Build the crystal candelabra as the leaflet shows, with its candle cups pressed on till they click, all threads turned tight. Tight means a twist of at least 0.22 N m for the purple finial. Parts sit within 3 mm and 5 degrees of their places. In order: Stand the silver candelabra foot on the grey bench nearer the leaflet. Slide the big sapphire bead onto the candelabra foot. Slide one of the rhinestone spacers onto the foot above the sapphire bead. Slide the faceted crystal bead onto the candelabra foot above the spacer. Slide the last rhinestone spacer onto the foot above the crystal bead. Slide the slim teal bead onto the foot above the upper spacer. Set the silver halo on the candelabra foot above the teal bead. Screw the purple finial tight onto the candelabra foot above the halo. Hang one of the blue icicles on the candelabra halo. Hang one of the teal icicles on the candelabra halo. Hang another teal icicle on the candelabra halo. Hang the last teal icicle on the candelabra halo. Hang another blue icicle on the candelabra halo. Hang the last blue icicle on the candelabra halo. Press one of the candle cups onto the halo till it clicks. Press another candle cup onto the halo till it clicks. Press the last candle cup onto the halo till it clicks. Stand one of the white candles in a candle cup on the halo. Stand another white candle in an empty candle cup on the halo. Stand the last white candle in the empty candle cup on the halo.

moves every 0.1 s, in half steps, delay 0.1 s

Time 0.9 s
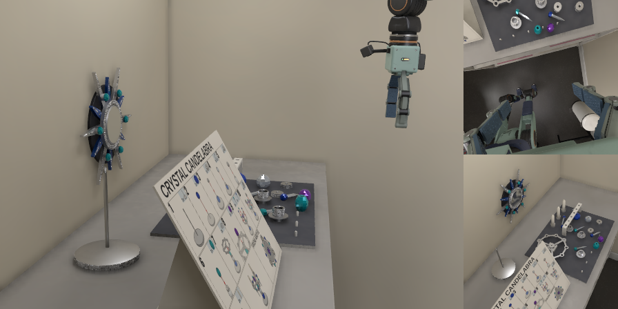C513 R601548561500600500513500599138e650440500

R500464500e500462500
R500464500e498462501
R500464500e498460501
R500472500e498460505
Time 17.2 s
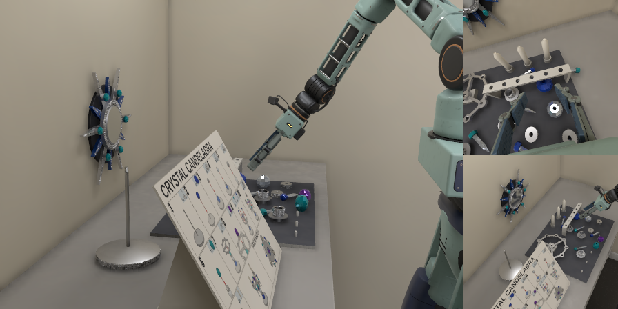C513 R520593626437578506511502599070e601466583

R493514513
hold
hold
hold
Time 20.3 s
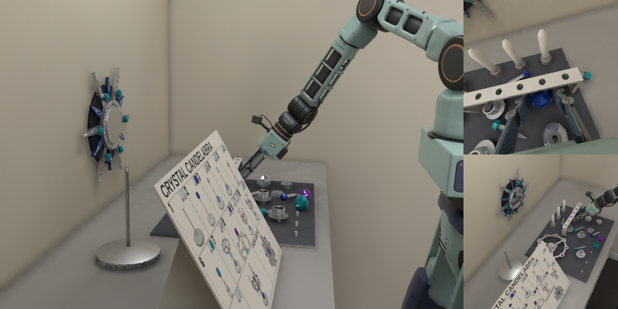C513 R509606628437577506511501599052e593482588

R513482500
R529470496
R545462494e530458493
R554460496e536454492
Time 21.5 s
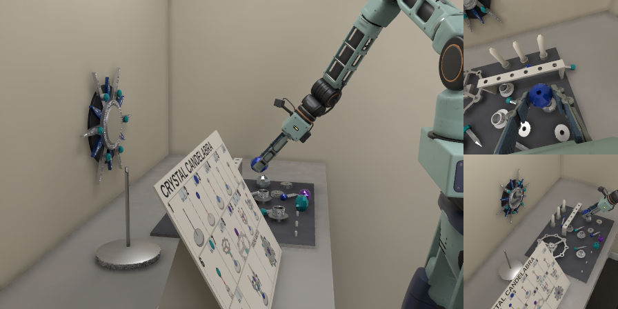C513 R525593627437577506510501599052e605468585

R484480474500494500500
R470466452500488500500
R459454436500482500500
R456446426500478500500
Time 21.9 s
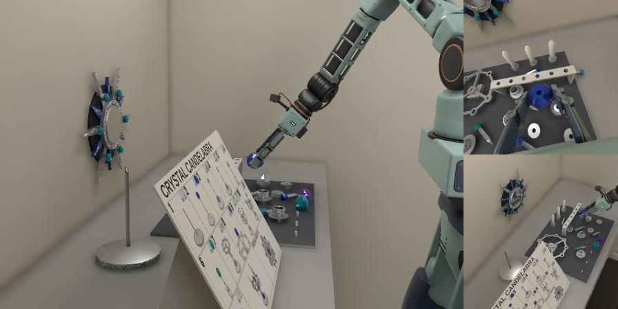C513 R520588619436577502504501600052e603464582

R453442421500476500500
R450444418500476500500
R450448418499476498500e462460454
R449456416498476501500e462470459
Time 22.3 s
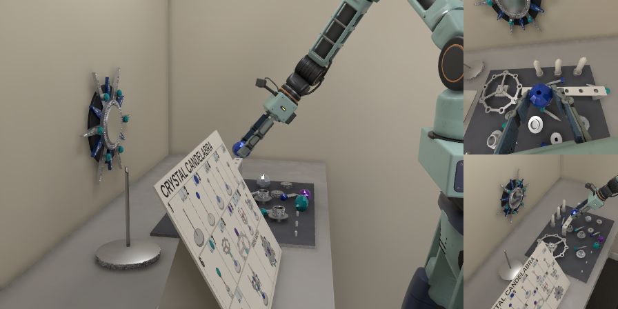C513 R510575602437577492487500599052e597454573

R448468415498474501500
R446478411500474500500
R446482411500474500500
R445484409500474500500
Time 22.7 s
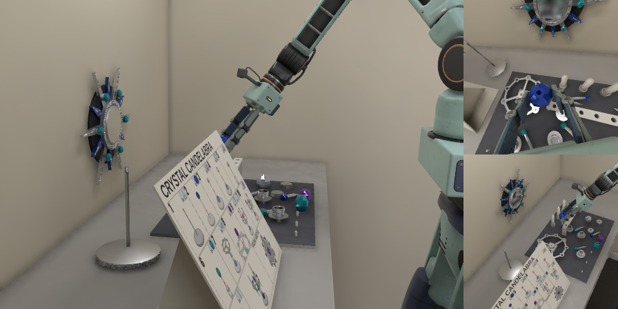C513 R498569583440578479468500595052e589449565

R444484407498474501500
R443484406498474501500
R445484409500474500500
R445484409501474502500
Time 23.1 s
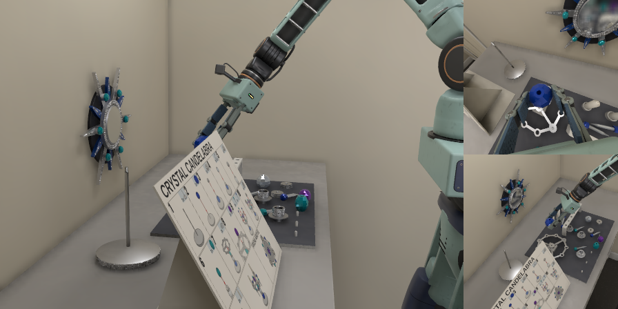C513 R485565563446577467450501586052e580449559

R444484407501474502500
R443484410498476501500
R445484409498476501500
R444484407501476502500
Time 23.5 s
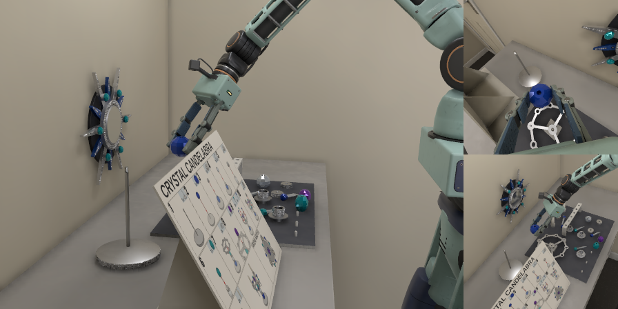C513 R473562543453577457434501575052e571450553

R445484409501478502500e452516460
R445484409498478501500
R445484409498478501500
R446486415501480502500
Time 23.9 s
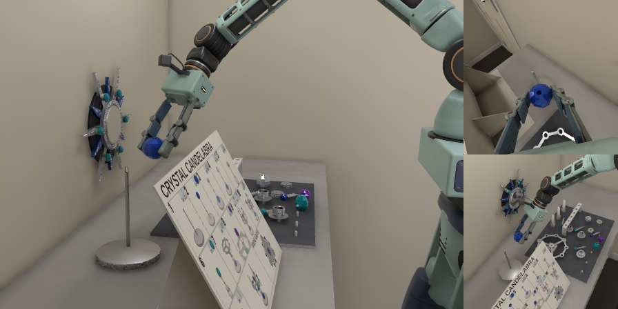C513 R460559522461577449421501561052e560454545

R451486422501482502500
R463488438499486503500
R478494462498492501500
R492496484
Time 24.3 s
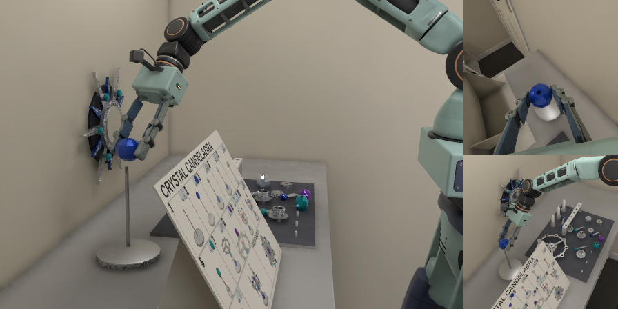C513 R451556507468577445414500551052e551460537

hold
R498498501
hold
R500500500
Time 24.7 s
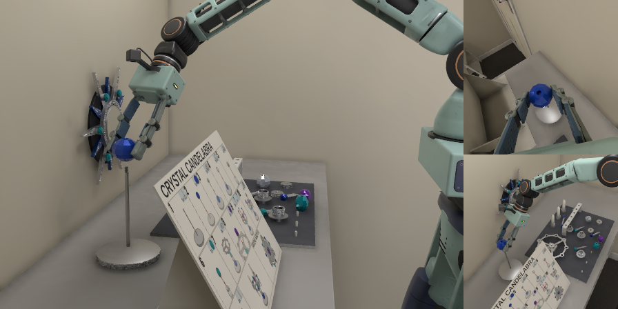C513 R450556506468577445414500551052e550461536

R500502500
R500506500
R500512500
R502518499
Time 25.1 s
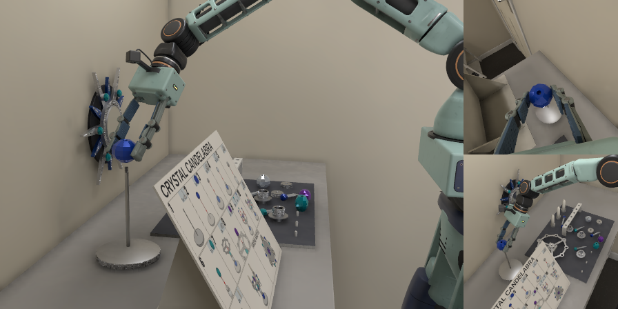C513 R450557506468577445414500551052e550462536

R500524500
R501530502
R501544502
R500560500
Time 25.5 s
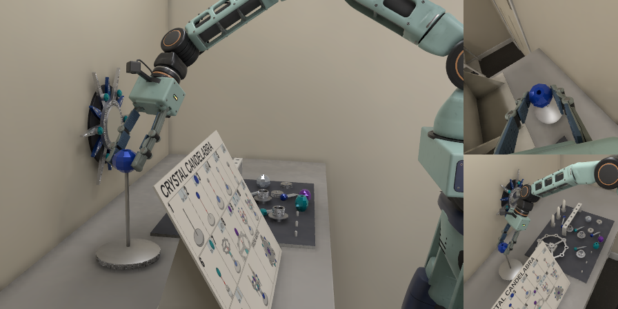C513 R450563505468577444414500550052e549464537

R500574500
R498578501
R498580501
R498582501
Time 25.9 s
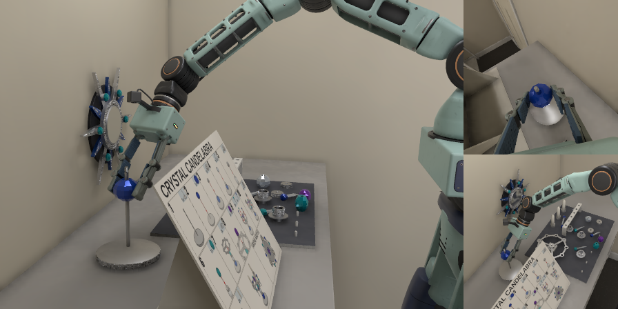C513 R450579505468577444414501550052e545473540

R500580500e479550500
R498574501e481550499
R498564501e486548503
R498548501
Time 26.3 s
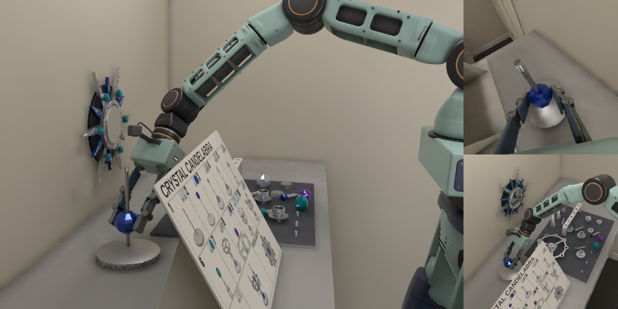C513 R450596505468577444414501550052e540485541

R498528501
R498514501
hold
hold
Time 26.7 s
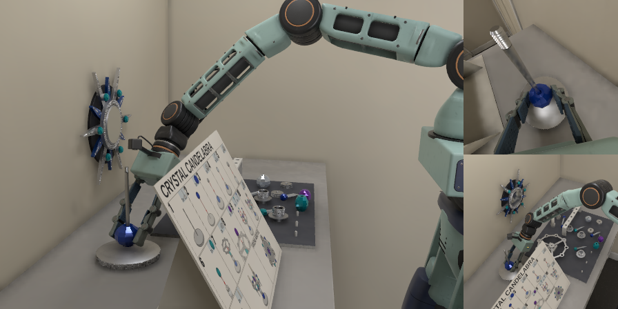C513 R450602505468577444414501550052e539491542

hold
R498500501500500500517
R498498501
R501492506
R509484513
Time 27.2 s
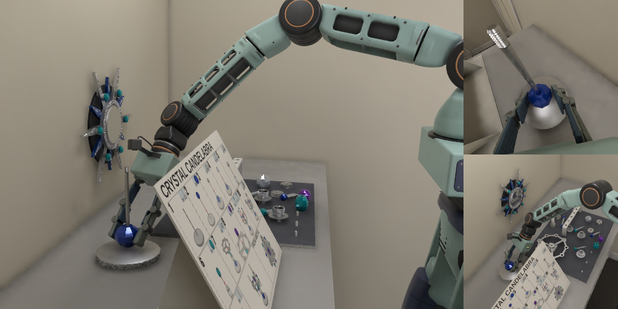C513 R450602506468577444414501550059e539491542

R520468528
R528454544502502499500
R539450556502510495500
R546454566502518490496
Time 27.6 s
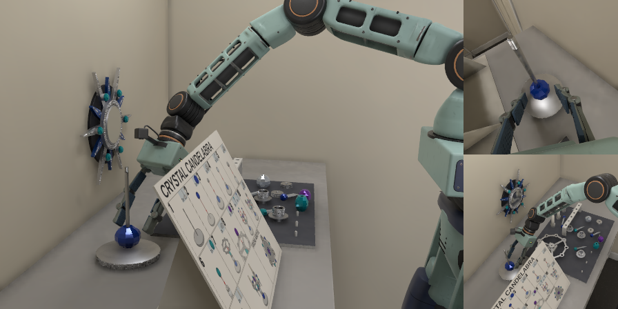C513 R454595512468577445414500551069e543484545

R554460576502524487500
R559466577503530485496
R561468576503532485500
R558468575503532485500
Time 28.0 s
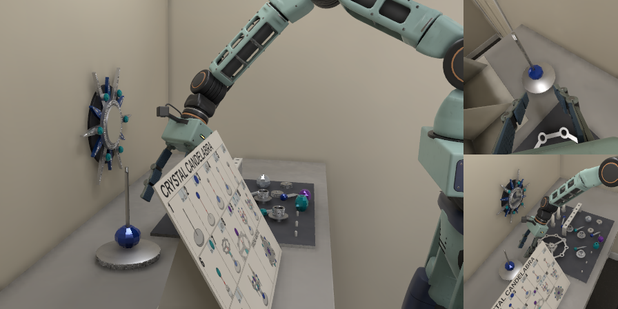C513 R465586528465581453425506566064e552469550

R556470575503532485500
R555472573503532485496
R557478574504534486500e530454484
R555484570502534487500
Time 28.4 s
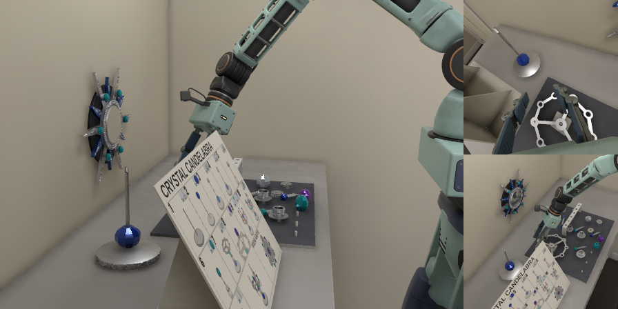C513 R478579544463586464446511583059e562456549

R555492570502534487500
R555498573502534487496
R555502573502534487500
R556502572501534488500
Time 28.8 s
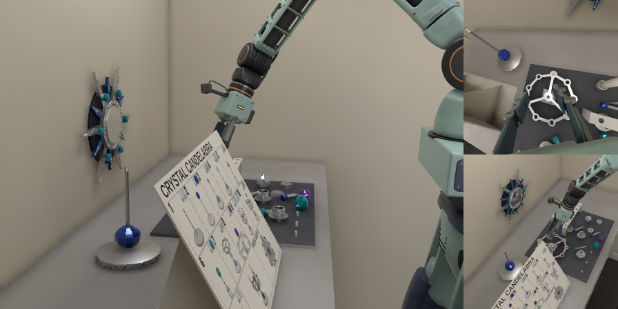C513 R491577560463590476470513595055e568449547

R555500568502534490500
R555500570503534489496
R553500569501534488500
R552502568502534490500
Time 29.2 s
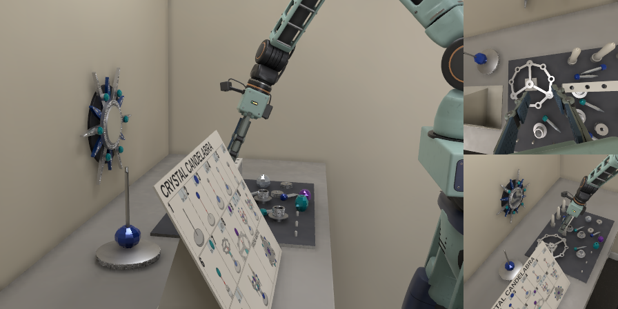C513 R503577576465593486497514599051e571446547

R553502569502534490500
R554502567502536490500
R552508568502536490500
R551516566502534490500
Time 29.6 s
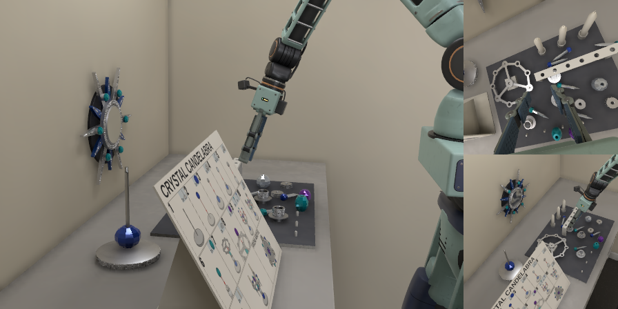C513 R515577591469595496525513596052e573445548

R551526566502534490500e483518507
R553532565502536492500e481524510
R552534563502536492500e482526517
R551532566502536492500
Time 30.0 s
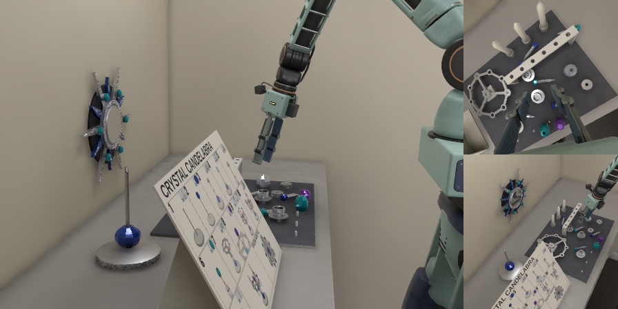C513 R526582605476597504550509586052e570449550

R554534567502536492500
R552534563502534492500
R551532561502534492500
R545530560502532492500
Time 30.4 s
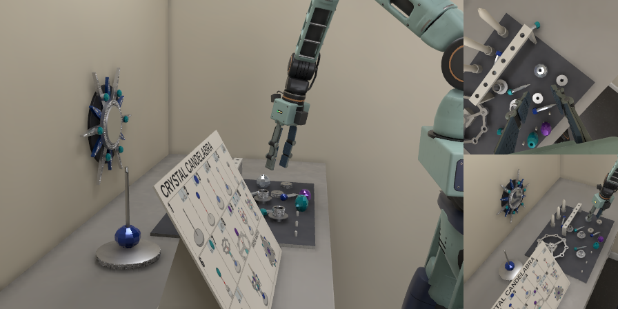C513 R538590619483598510572505569052e566456555

R534522543502524495500
R521514527503514496500
R512506514
hold
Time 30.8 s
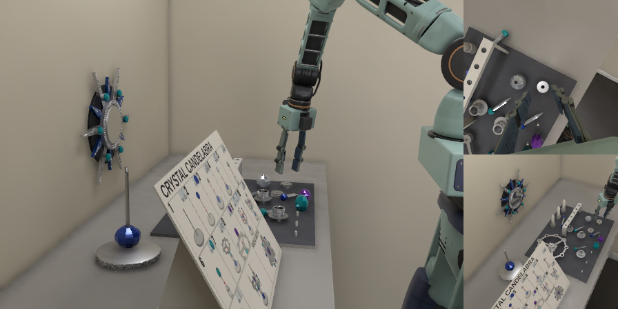C513 R546595629490599514584501555052e564463559

hold
hold
R498514501
R497530504500502500500
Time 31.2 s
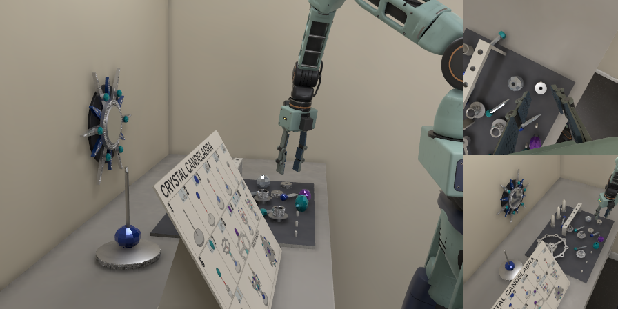C513 R546595630490598514584500555052e564463559

R496544505
R496548505501500497500
R496538505
R496522502
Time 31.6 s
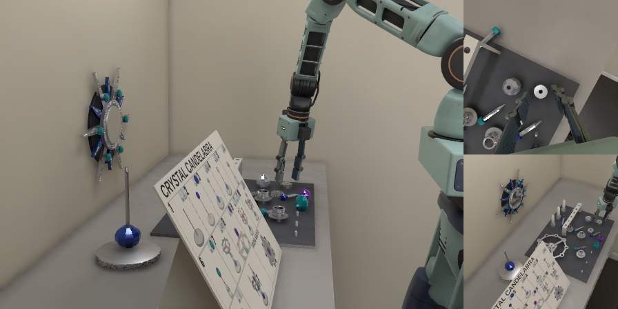C513 R546604631491599514584499554052e562469562

R499508503
hold
R500500500
R499500498500500500476
